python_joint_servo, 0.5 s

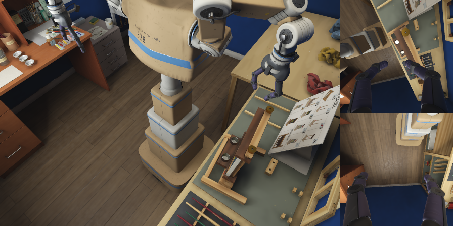R joints 146 26 -114 104 -83 48 70, 337 -231 541, 0 0 -100, 0 100 0, 126, tips 0 -74 146, 0 74 147. L joints 145 10 59 127 64 54 2, 59 509 509, 3 -11 -99, 27 96 -10, 39, tips 0 28 146, 0 -27 146. Torso joints 645. Base. Camera 643 674 1100, -41 -46 -79, -68 73 -6
right.servo_j([2.549, 0.461, -1.989, 1.815, -1.457, 0.842, 1.215])
right.gripper.move(0.126)
right.move_thumb(0.000, -0.074, 0.146)
right.move_index(0.000, 0.074, 0.147)
left.servo_j([2.526, 0.169, 1.034, 2.225, 1.120, 0.941, 0.032])
left.gripper.move(0.039)
left.move_thumb(0.000, 0.028, 0.146)
left.move_index(0.000, -0.027, 0.146)
torso.move(0.645)
base.move(0.000, 0.000, 0.000)

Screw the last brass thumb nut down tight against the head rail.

finish()
